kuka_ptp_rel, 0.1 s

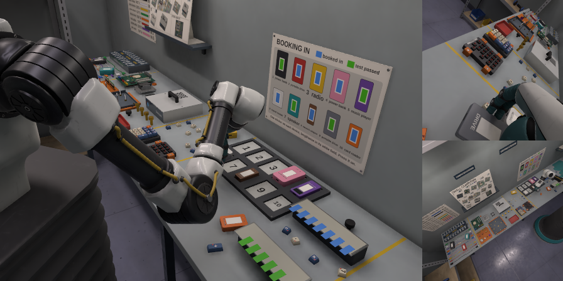R joints 21 27 99 58 -94 -46, 484 -281 94, 0 0 -100, 51 86 -1, 45, tips 15 16 125, 24 76 125, 6 76 125, -10 41 57, -22 41 52. Torso joints 376. Base. Camera -349 -548 634, 83 28 -49, 33 -95 1

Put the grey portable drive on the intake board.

PTP_REL {A1 -0.21, A2 3.41, A3 -1.89, A4 2.89, A5 1.84, A6 -0.43}
GRIP(30.5)
